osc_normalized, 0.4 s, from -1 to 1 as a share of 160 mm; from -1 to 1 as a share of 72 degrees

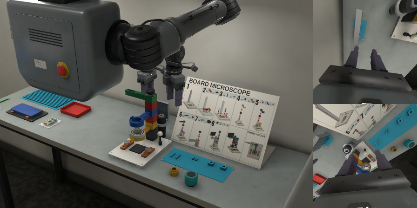R 452 -98 222, 0 0 -100, -51 -86 0, 62. L 582 129 143, -1 0 -100, -100 0 1, 38. Base. Camera -789 -844 914, 74 50 -44, 55 -83 -2

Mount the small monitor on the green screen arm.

[0.009, -0.362, -0.245, -0.007, 0.000, 0.260, -0.31, 0.170, -0.191, -0.062, 0.000, 0.000, 0.000, 0.18, 0.000, 0.000, 0.000]
